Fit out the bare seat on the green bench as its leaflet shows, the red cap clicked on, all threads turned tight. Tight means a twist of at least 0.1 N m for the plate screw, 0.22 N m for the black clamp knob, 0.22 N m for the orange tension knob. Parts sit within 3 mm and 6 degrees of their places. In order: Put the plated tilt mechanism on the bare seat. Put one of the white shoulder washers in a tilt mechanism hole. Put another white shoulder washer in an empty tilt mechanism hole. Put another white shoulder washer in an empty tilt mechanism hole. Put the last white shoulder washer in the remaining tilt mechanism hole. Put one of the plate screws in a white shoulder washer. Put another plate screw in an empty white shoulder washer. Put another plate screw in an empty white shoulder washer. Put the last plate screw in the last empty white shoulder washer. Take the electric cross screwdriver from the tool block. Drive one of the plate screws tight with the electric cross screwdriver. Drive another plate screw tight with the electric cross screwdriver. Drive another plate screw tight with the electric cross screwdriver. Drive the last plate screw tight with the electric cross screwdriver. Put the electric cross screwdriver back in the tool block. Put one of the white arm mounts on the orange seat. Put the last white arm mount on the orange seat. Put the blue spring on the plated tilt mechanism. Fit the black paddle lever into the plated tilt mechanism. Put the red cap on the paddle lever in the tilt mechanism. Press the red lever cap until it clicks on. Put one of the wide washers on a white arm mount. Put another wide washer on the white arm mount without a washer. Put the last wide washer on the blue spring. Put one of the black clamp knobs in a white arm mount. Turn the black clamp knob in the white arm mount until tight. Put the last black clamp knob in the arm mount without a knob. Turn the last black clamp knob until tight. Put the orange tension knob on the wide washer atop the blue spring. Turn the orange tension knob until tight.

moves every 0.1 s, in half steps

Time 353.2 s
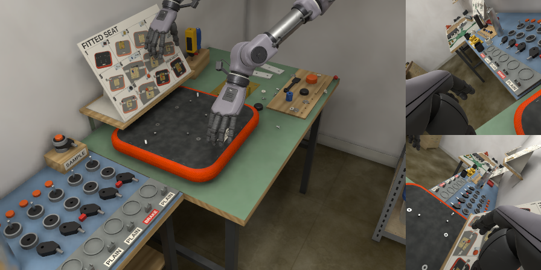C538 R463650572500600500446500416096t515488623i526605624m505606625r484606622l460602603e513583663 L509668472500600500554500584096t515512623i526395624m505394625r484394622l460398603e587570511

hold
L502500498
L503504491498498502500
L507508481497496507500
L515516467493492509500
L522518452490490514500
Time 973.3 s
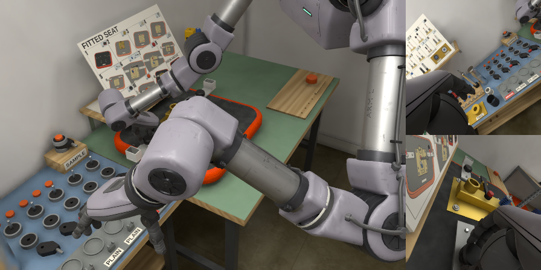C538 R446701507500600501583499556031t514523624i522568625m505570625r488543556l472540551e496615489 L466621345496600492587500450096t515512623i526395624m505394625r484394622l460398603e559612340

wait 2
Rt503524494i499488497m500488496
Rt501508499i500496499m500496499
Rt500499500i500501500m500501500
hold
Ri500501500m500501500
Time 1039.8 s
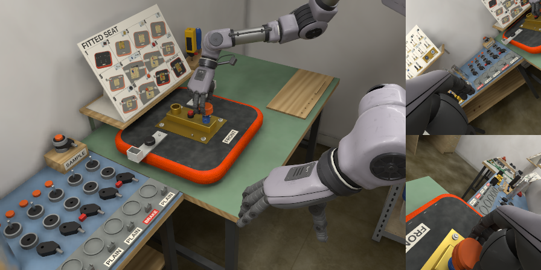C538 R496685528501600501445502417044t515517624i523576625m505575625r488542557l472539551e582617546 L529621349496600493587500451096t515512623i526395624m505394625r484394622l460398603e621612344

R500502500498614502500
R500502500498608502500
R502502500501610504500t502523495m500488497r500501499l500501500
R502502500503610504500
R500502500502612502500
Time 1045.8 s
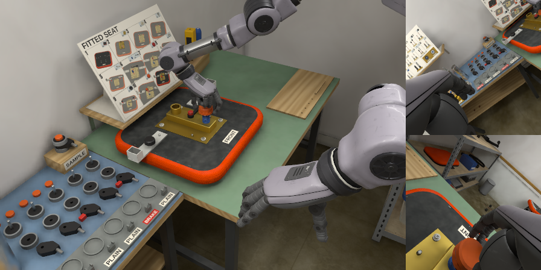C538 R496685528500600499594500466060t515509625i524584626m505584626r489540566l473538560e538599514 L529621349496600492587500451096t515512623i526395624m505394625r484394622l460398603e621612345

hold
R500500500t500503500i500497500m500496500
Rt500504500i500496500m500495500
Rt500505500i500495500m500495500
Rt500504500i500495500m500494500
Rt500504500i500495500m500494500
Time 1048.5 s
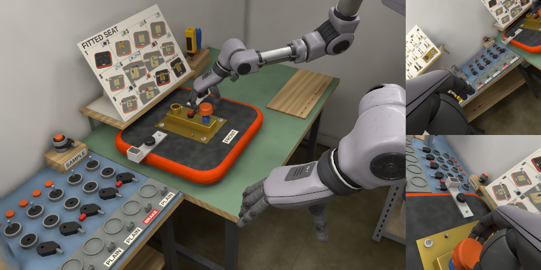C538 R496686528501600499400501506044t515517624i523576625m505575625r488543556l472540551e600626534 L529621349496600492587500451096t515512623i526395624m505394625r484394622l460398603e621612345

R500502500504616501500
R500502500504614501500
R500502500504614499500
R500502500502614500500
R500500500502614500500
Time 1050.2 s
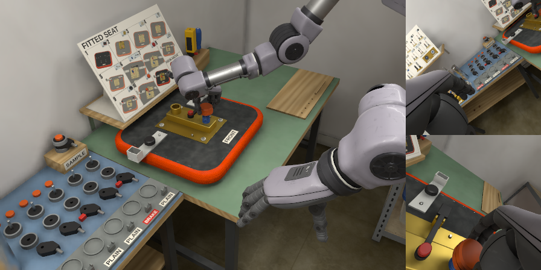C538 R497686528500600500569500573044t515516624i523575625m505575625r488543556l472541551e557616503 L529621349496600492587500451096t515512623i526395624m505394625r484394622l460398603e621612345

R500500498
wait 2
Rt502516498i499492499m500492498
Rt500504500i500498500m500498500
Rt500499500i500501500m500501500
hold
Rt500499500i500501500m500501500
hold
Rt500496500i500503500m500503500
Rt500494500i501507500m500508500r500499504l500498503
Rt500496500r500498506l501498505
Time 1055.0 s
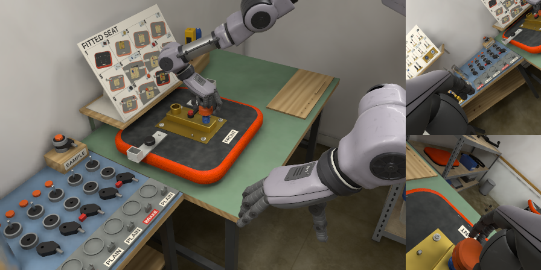C538 R496686527500600499594500466058t515510624i524583625m505583626r489540566l473538559e536596513 L529621349496600492587500451096t515512623i526395624m505394625r484394622l460398603e621612345

Rm500494500
Rt500505500i500495500m500494500
Rt500504500i500495500m500494500
Rt500504500i500495500m500494500
Rt500501500i500499500m500499499
Rt501509499i500496499m500496498r500500499l500500499
Rt501518497i499492499m500492497r500500497l500500497
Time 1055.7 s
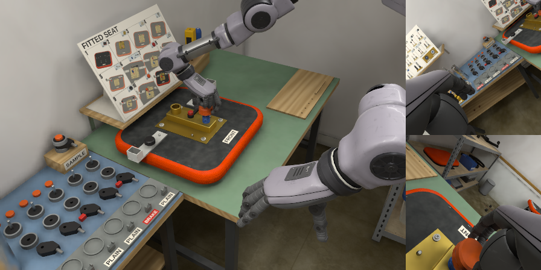C538 R496686527500600499594500466046t515516624i523577625m505576625r489540565l473538559e536596513 L529621349496600492587500451096t515512623i526395624m505394625r484394622l460398603e621612345

Rt502523495i499489498m500488497
R500500500500504500500i499489498m500489497r500500497
R500500500500526500500t502523495i499487498m500487497r500500497l500500498e518520519
R500500500500554500500l500500498
R500502500500584500500t501523495r500500497l500500498
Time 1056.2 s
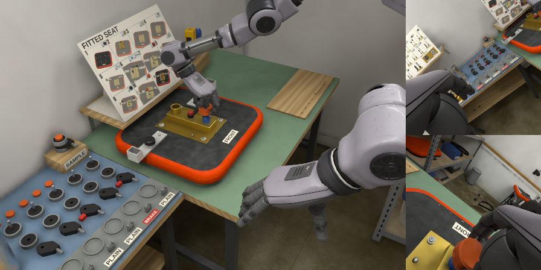C538 R496686527500600500581500442044t515517624i523577625m505575625r489540561l473538555e540600517 L529621349496600492587500451096t515512623i526395624m505394625r484394622l460398603e621612345

R498502500500604500500l500501498
R500500502500614500500r500501497l500501498
R500500502498614500500
R500502502498616502500r500501498l500501498
R498502500498616502500
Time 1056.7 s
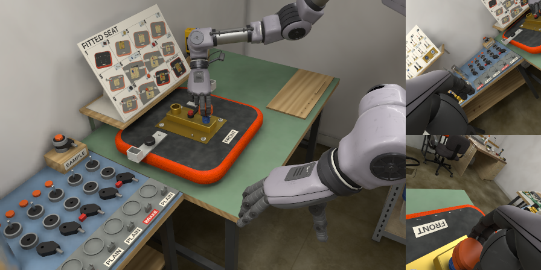C538 R496686528501600501491501400044t514517624i523577625m505575625r488541557l472539552e568615540 L529621349496600493587500451096t515512623i526395624m505394625r484394622l460398603e621612344

R500502500498616502500
R500502500498616502500t503523495r500501499l500501499
R500502500498614502500
R500502500498612502500
R500502500500610502500
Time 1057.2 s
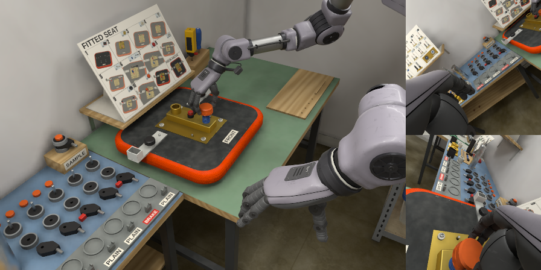C538 R496686528501600499409501458044t514517624i523576625m505575625r488542556l472540551e595621543 L529621349496600493587500451096t515512623i526395624m505394625r484394622l460398603e621612345

R500502500502608502500
R500502500502610502500
R500502500502614502500
R500502500502616502500
R500502498504614499500
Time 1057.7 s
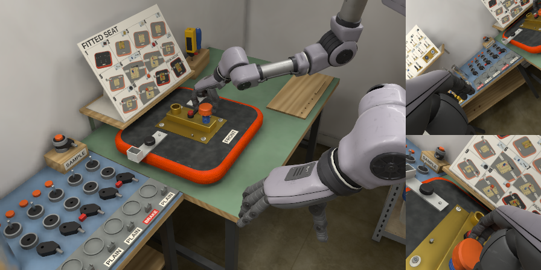C538 R496686528500600498418501557044t514517624i523576625m505575625r488542556l472541551e599629521 L529621349496600492587500451096t515512623i526395624m505394625r484394622l460398603e621612345

R500502498504614499500
R500502498502616500500
R500502498502614500500t504524495r500501500
R500502498502616498500
R500502498502616498500
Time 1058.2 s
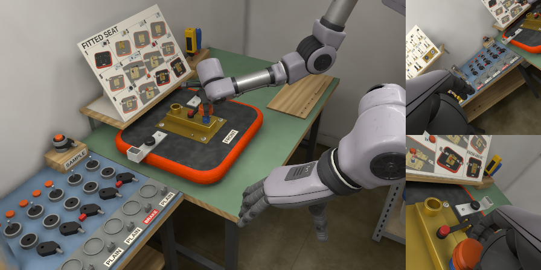C538 R497686528499600499510501600044t514517624i523576625m505575625r488543556l472541551e579626505 L529621349496600492587500451096t515512623i526395624m505394625r484394622l460398603e621612345

R500500498502612498500
R500500498502596498500
R498500498500572498500
R498500500500542498500
hold
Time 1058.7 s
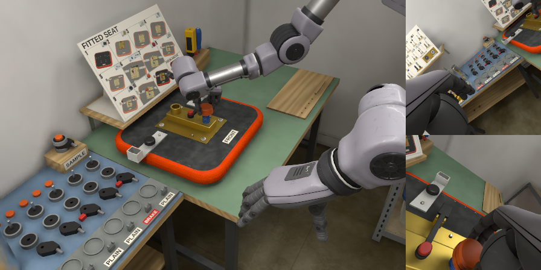C538 R497686528500600500569500573044t514517624i523576625m505575625r488543556l472541551e558617503 L529621349496600492587500451096t515512623i526395624m505394625r484394622l460398603e621612345

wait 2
Rt503515498i499493499m500493498
Rt500502500i500499500m500499500
Rt500499500i500501500m500501500
hold
Rt500499500i500501500m500501500
R500500500i500501500
Rt500496500i500504500m500504500
Rt501494500i501507500m500508500r500498504l500498503
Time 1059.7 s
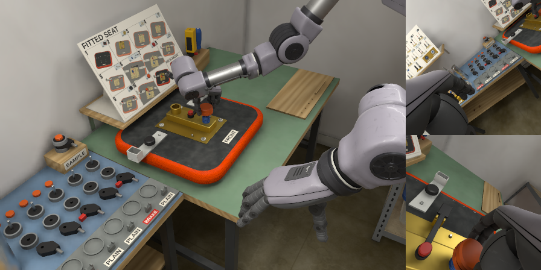C538 R497686528500600500569500573052t514512624i524580625m505579626r488543556l472540551e557616503 L529621349496600492587500451096t515512623i526395624m505394625r484394622l460398603e621612345

Rt501496500i500505500r500499505l500499504
Rm500503500r500499505l500499504
R500500498500490500500r500499505l500499505
R500500500500466500500r500499504
R500502500500438500500r500499504l500499504
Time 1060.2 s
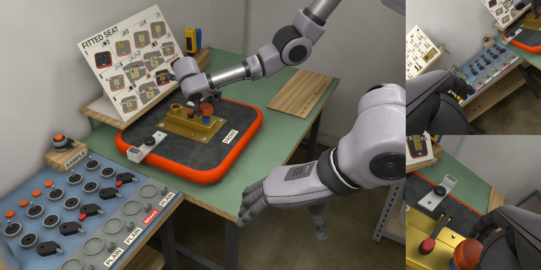C538 R496686528500600500555500584060t515509624i524584625m505584626r489541564l473538558e560618503 L529621349496600492587500451096t515512623i526395624m505394625r484394622l460398603e621612345

R502502502500410500500r500499502
R502502500500394500500
R502502500500388500500
R500500502500384502500
R500500502500384502500
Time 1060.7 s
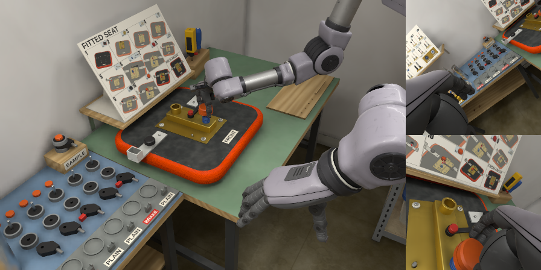C538 R496686528501600500460501592060t515509624i524584625m505584626r489540566l473538559e585628507 L529621349496600492587500451096t515512623i526395624m505394625r484394622l460398603e621612345

R502500502500384502500
R500500500498386502500
R500498502498384502500
R498498502498384502500
R498498500496388503500
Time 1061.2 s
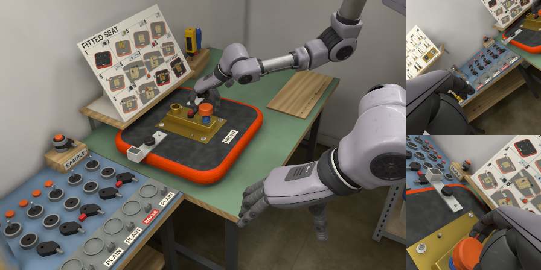C538 R496686528501600501400501510060t515509624i524584625m505584626r489540566l473538559e601628526 L529621349496600493587500451096t515512623i526395624m505394625r484394622l460398603e621612344

R498498500496390501500
R500498500498390500500
R498498500498388500500
R498498500496390499500
R498496500496388499500
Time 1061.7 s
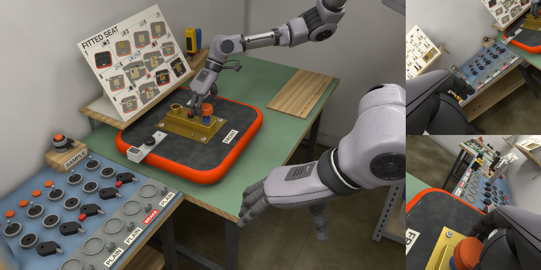C538 R496687528500600502439501421060t515509624i524584625m505584626r489540566l473538559e590620546 L529621349496600492587500451096t515512623i526395624m505394625r484394622l460398603e621612345

R498496498496386499500
R500498498498384498500
R498496498498386498500
R500498498500386498500
R500498498499386496500
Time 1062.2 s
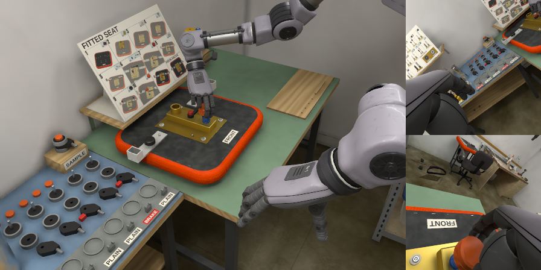C538 R496687528498600500539501408060t515509624i524584625m505584626r489540566l473538559e560613535 L529621349496600492587500451096t515512623i526395624m505394625r484394622l460398603e621612345

R501496496499384496500
R501494496502390498500
R503496495502410498500
R504496497504434497500
R502494500504464497500
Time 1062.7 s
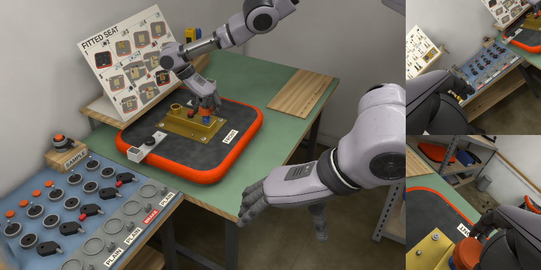C538 R496686527499600499593501464060t515509624i524584625m505584626r489540566l473538559e538598515 L529621349496600492587500451096t515512623i526395624m505394625r484394622l460398603e621612345

hold
hold
hold
Rt500502500i500498500m500497500
Rt500505500i500495500m500495500
Rm500495500
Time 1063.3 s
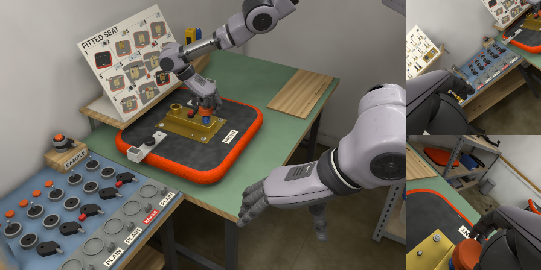C538 R497686528500600500594500466056t515511624i524582625m505582626r489540566l473538559e537597513 L529621349496600492587500451096t515512623i526395624m505394625r484394622l460398603e621612345

Rt500505500i500495500m500494500
Rt500504500i500495500m500494500
Rt500504500i500495500m500494500
Rt500499500i500495500m500499500
Rt501506500i500497500m500497499
Rt501515498i500494499m500493498r500500497l500500498
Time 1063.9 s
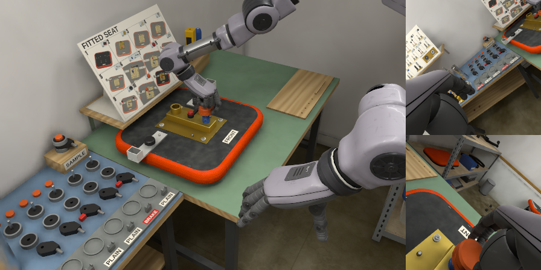C538 R497686527500600500594500466046t515515625i523576626m505575626r489540566l473538559e537597513 L529621349496600492587500451096t515512623i526395624m505394625r484394622l460398603e621612345

Rt502524495i499490498m500489496
R500502500500506500500t502523495i499489498m500489496r500500497l500500497e488486500
R498502500500530500500t502524494i499487497m500487496r500500497e503502518
R498502500500558500500t502524495l500500498
R500502500500586500500r500500497l500500498
